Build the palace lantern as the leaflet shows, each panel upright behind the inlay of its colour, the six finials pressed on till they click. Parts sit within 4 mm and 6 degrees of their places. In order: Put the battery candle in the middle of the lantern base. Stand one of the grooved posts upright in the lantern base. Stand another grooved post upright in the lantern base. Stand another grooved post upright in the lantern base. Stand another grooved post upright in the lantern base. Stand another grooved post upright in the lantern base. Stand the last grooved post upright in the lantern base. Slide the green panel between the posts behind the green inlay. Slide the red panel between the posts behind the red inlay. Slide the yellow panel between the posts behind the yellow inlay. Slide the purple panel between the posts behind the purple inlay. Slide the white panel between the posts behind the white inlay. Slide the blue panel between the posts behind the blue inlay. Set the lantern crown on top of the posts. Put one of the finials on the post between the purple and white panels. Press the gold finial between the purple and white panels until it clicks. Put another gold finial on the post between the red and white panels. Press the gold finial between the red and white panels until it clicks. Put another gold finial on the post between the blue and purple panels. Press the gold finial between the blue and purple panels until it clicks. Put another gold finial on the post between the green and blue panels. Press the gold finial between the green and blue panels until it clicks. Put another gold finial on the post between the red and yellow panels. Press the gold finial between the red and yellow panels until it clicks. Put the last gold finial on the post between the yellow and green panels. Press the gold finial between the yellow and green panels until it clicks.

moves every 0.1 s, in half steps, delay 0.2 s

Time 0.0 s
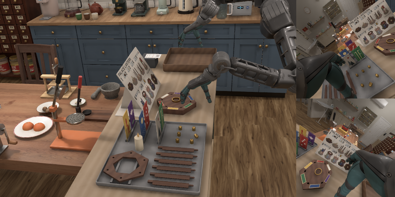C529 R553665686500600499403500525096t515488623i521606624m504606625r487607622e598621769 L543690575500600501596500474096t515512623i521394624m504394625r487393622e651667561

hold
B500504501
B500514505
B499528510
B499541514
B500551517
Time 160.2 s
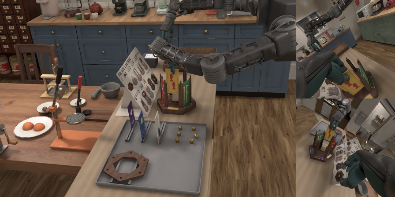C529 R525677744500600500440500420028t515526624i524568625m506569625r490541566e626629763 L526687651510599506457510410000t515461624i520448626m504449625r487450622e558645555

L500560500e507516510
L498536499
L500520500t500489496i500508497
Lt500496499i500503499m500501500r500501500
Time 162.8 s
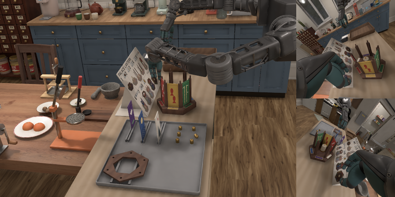C529 R525677744500600500440500420028t515526624i524568625m506569625r490541566e626629763 L501684630507600500523499403020t515471624i521436625m504435625r488435622e560637538

R500500500 L408548466496426500500
L412556481493428501500
L420564500493430501500
L430564514492434503500
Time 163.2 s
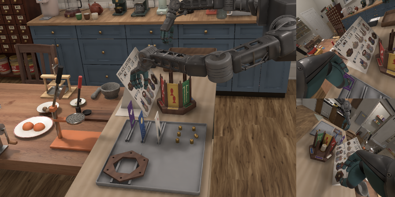C529 R525677744500600500440500420028t515526624i524568625m506569625r490541566e626629763 L481692619509600501571495429020t515471624i521436625m504435625r488435622e559635540

L451552519492450503500
L470536517494468504500
L485520508496484503500
L496510505
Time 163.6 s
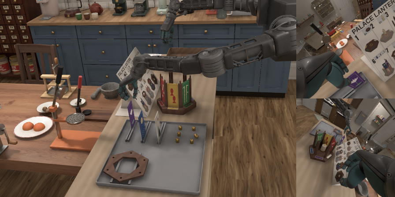C529 R525677744500600500440500420028t515526624i524568625m506569625r490541566e626629763 L467703620508600500594492466020t515471624i521436625m504435625r488435622e556638558

hold
L501502503499500502500
hold
hold
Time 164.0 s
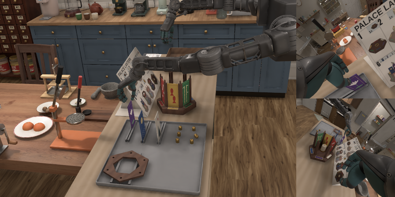C529 R525677744500600500440500420028t515526624i524568625m506569625r490541566e626629763 L464707621507600499597493476020t515471624i521436625m504435625r488435622e556639563

hold
L502516501
L504532502
L504540502
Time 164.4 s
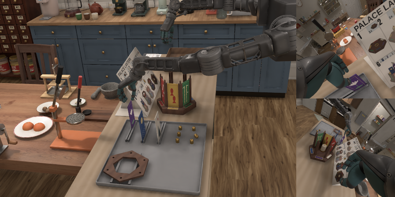C529 R525677744500600500440500420028t515526624i524568625m506569625r490541566e626629763 L464707621506600499597493476020t515471624i521436625m504435625r488435622e556639563

L503536499
L501530498
L501520498t500495500i500504500m500505500r500505500
hold
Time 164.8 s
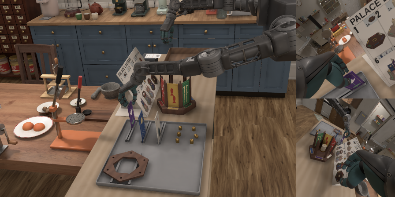C529 R525677744500600500440500420028t515526624i524568625m506569625r490541566e626629763 L464714622507600499597493476020t515471624i521436625m504435625r488435622e557642565

L500502500t500495500i500505500m500505500r500505500
Lt500495500i500505500m500505500r500505500
Lt500496500i500505500m500505500r500505500
Lt500495500i500505500m500505500r500506500
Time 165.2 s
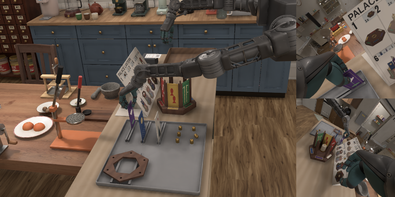C529 R525677744500600500440500420028t515526624i524568625m506569625r490541566e626629763 L464717621506600499597493476011t515466624i521440625m504440625r488440622e558644566

Lt500495500i500505500m500505500r500506500
Lt500495500i500505500m500505500
Lt500496498i500502499m500501499r500501499
Lt501490496i500504498m500501498r500502499
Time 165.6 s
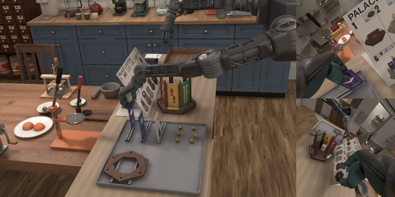C529 R525677744500600500440500420028t515526624i524568625m506569625r490541566e626629763 L464717621506600499597494476001t515462625i521446626m504446626r487446622e558644566

Lt501484494i500506497m500502498r500503499
Lm500503498r500502499
Li499507497m500504498r501503499
hold
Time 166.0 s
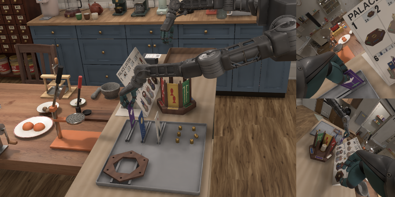C529 R525677744500600500440500420028t515526624i524568625m506569625r490541566e626629763 L464717621506600499597493476000t515461624i521447625m504446625r487447622e558644566

hold
L501464498500502500500e491478481
L504426495e486458458
L510402487500506500500
L525398481498514499500
L536392475498520499500
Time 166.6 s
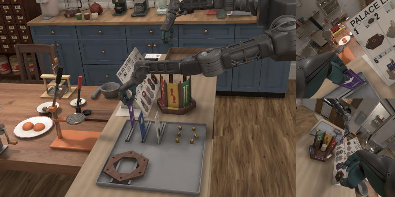C529 R526677744500600500440500420028t515526624i524568625m506569625r490541566e626629763 L465709621506600499597494475000t515460624i521446625m504447625r488448622e556639562

L543388474500522500500i500509497
L549386481501526498500e511452428
L555388490499530497500e510452445
L559388506499532497500e510458460
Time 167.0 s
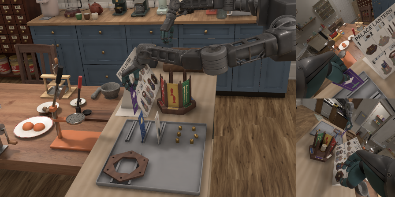C529 R525677744500600500440500420028t515526624i524568625m506569625r490541566e626629763 L472686616505600497593494463000t516460624i521446625m504447625r488448622e557630544

L564394519499534497500e509460471
L565402535499536497500
L568410547499536497500
L571420562502538496500
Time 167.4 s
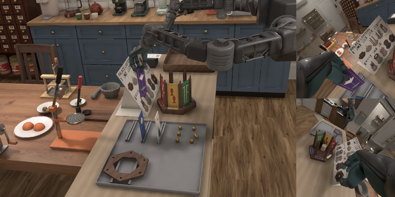C529 R525677744500600500440500420028t515526624i524568625m506569625r490541566e626629763 L485663616505600495582493443000t516460624i522446626m504447625r488448622e559620534

L570432572502538496500
L571446584502540496500
L571456593502540496500e486480553
L569470598502540496500e487482562
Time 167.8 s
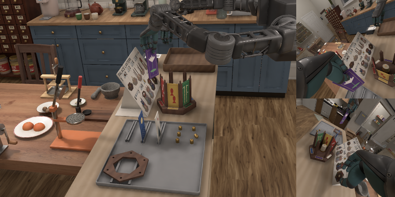C529 R525677744500600500440500420028t515526624i524568625m506569625r490541566e626629763 L498647627505600494565492425000t516460624i522446626m504447625r488448622e558615537

L566480599504542497500
L563494602504542495500i499510496m500503499
L559508605504542495500
L557524606504546495500
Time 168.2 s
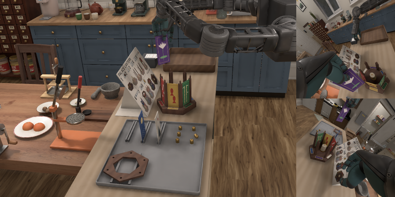C529 R525677744500600500440500420028t515526624i524568625m506569625r490541566e626630763 L515638650505600494536492407000t516460624i522446626m504447625r488448622e555612550

L554538602506550496500e501522589
L547558593508554497500e506536587
L538574579508556497500e513544586
L527586557509552495500e515544573
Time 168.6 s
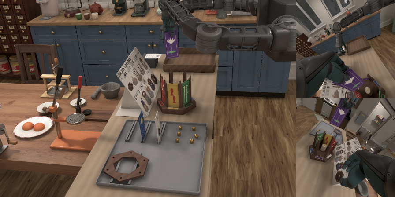C529 R525677744500600500440500420028t515526624i524568625m506569625r490541566e626629763 L528643672507600495501495400000t516460624i522446626m504447625r488448622e554616570

L516578536508544497500e514520551
L507560519504526500500e508510530
L503534508502512501500e505504513
L500516500e500496500
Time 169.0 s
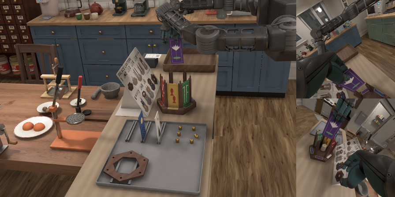C529 R525677744500600500440500420028t515526624i524568625m506569625r490541566e626629763 L534659685509600498463501407000t516460624i522446626m504447625r488448622e557624586

L498506499e498492499
L498500499500500500500e499492502
Le499488502
hold
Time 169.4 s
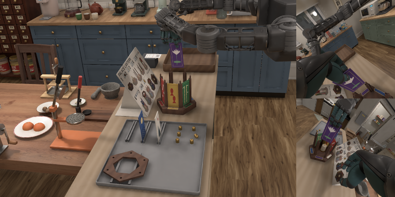C529 R525677744500600500440500420028t515526624i524568625m506569625r490541566e626629763 L534664686508600498458502409000t516460624i522446626m504447625r488448622e558623587

hold
L500500500
hold
L500502500
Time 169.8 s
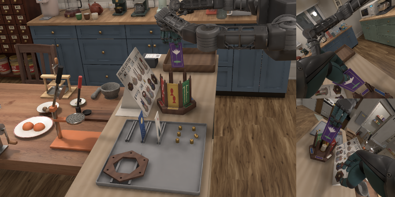C529 R525677744500600500440500420028t515526624i524568625m506569625r490541566e626629763 L534664686509600498458502409000t516460624i522446626m504447625r488448622e558622587

L499512497503496499500
L499522497504492500500
L499528497
L500526500
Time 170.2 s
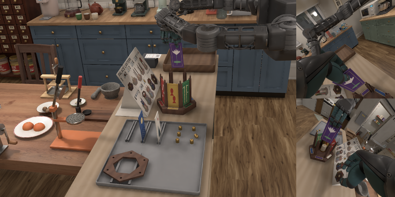C529 R525677744500600500440500420028t515526624i524568625m506569625r490541566e626629763 L534665686509600499459503409000t516460624i522446626m504447625r488448622e557623586

L500522500
L500516500
L497508501
L495504502
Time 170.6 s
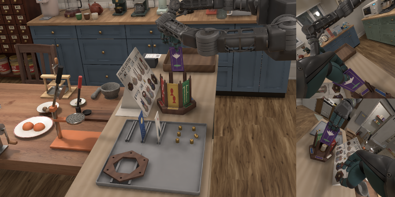C529 R525677744500600500440500420028t515526624i524568625m506569625r490541566e626629763 L534671686509600501461504408000t516460624i522446626m504447625r488448622e557626585

L497502501
L503504499501500503500
L508508497502500505500
L511508494503500508500i498511496m501503499
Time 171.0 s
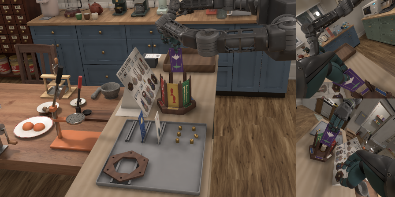C529 R525677744500600500440500420028t515526624i524568625m506569625r490541566e626629763 L534672686509600501461504408000t516460624i522446626m504447625r488448622e557627585

L510504498e495494482
hold
hold
L500498500
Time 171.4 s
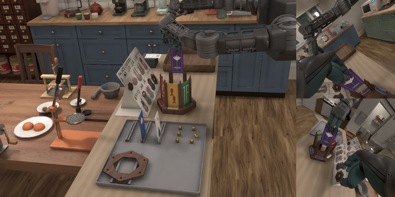C529 R525677744500600500440500420028t515526624i524568625m506569625r490541566e626629763 L535674686505600502461504408000t516460624i521446626m504447625r488448622e556627581

hold
hold
L503532499501500503500
L505564498500500504500
L505584498
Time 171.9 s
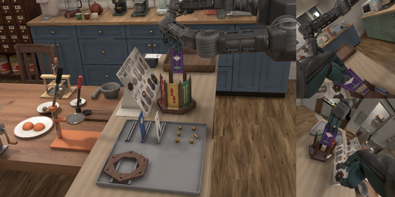C529 R525677744500600500440500420028t515526624i524568625m506569625r490541566e626629763 L536674686505600502461504408000t516460624i520447626m505447625r488448622e556627581

L500590500e509540504
L500594500e512544508
L500592500e515542507
L502578501
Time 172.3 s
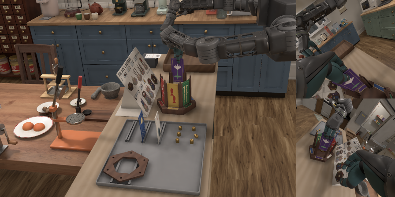C529 R525677744500600500440500420028t515526624i524568625m506569625r490541566e626629763 L536690685503600502461503408000t516460624i520447626m505447625r488448622e557635581

L500560500
L500536500
L500518500t500490496i500508497m500502499
L500506500t500496499i500503499m500501500r500501500
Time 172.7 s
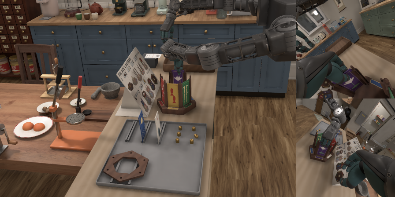C529 R525677744500600500440500420028t515526624i524568625m506569625r490541566e626629763 L536707685503600502461503408000t516460624i520447626m505447625r488448622e560643584

Lt500501500i500499500m500499500r500499500
Lt500503500i499497500m500497500r500496500
Lt500504500i500495500m500494500r500495500
Lt500509500i500489500m500491500r500489500
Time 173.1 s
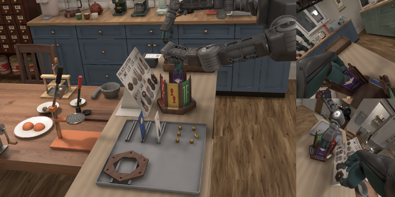C529 R525677744500600500440500420028t515526624i524568625m506569625r490541566e626629763 L536709686503600503461503408000t516461625i521446626m505447626r488448622e561644584

Lt500506500i500493500
Li500496500r500494500
hold
hold
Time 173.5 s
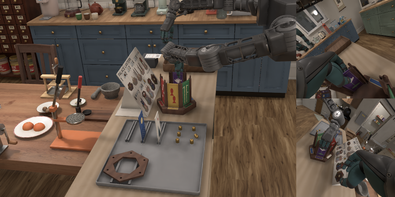C529 R525677744500600500440500420028t515526624i524568625m506569625r490541566e626629763 L536709685503600502461503408014t516468625i521438626m505439625r488440622e561644584

Lt499500500
Li500501500
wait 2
L498462499502498501500t500501500i500498500m499499500r500499500
L497426496502496501500
L488424479504484506500m500499500e475456449
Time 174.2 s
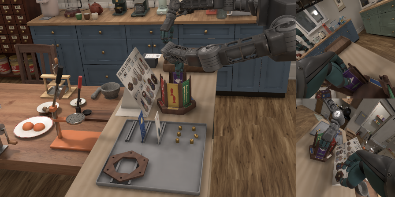C529 R525677744500600500440500420028t515526624i524568625m506569625r490541566e626629763 L536709685503600502461503408017t515469625i521437626m505437626r488436622e561644584

L481444460507470510500t500501500e475454416
L470466433509456513500
L461482413514446513500
L455492402515444509500
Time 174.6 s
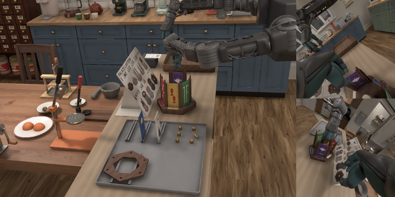C529 R525677744500600500440500420028t515526624i524568625m506569625r490541566e626629763 L533694680496600506477505403020t515470625i521435626m504436626r488436622e556636573

L453498397515446507500
L450502395514450504500
L450504395511454501500e528504407
L449506392510454498500e533510414
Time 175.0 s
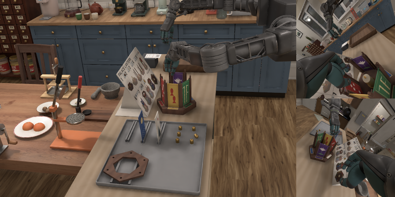C529 R525677744500600500440500420028t515526624i524568625m506569625r490541566e626630763 L522693658484598513517515403020t515471625i521435626m504436626r488436622e556629547

L449508392509454495500
L450512390508456493500
L450514390506458492500
L451516391503456488500
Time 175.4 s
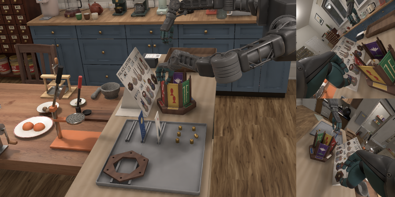C529 R525677744500600500440500420028t515526624i524568625m506569625r490541566e626629763 L511694635482597514549521415020t515471625i521435626m504436626r488436622e563631527

L455518393502454486500e528498460
L459522395499452484500e525496465
L465528395494450480500e516500479
L475534407489450475500
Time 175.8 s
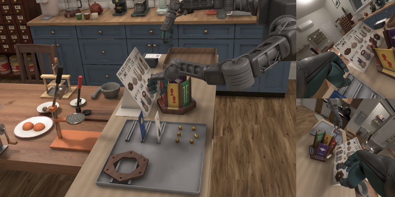C529 R525677744500600500440500420028t515526624i524568625m506569625r490541566e626629763 L501698611487599511576517437020t515471625i521435626m504436626r488436622e571633515

L486534421488452474500
L495528445488462479500
L499518469491474487500
L501510487494488493500
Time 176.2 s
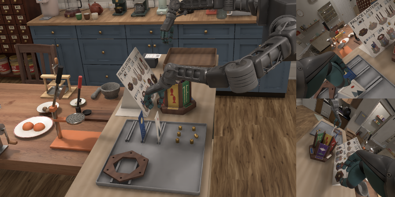C529 R525677744500600500440500420028t515526624i524568625m506569625r490541566e626629763 L497704593501600503594501465020t515471625i521435626m504436626r488436622e574634512

hold
hold
hold
hold
L500516500
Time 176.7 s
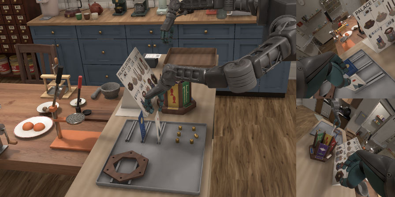C529 R525677744500600500440500420028t515526624i524568625m506569625r490541566e626629763 L497707589507600499597493476020t515471625i521435626m504436626r488436622e573634514

L503532499499498502500
L504540500
L504540500
L501530498
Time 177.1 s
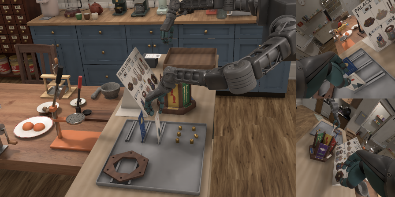C529 R525677744500600500440500420028t515526624i524568625m506569625r490541566e626629763 L498711589506600499597493477020t515471625i521435626m504436626r488436622e573636514

L501520498t500494500i500507500m500505500r500505500
hold
L500502500t500494500i500507500m500506500r500506500
Lt500495500i500507500m500506500r500506500
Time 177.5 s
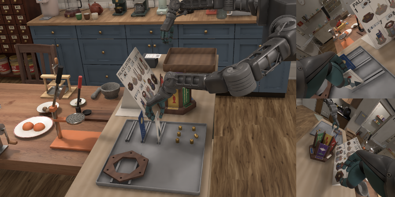C529 R525677744500600500440500420028t515526624i524568625m506569625r490541566e626629763 L498717589506600498597493477015t515468625i521439626m504438626r488438622e573638515

Lt500495500i500507500m500506500r500506500
Lt500495500i500506499m500506500r500506500
Lt500494500m500505500r500505500
Lt501494498i500505498m500501499r500507499
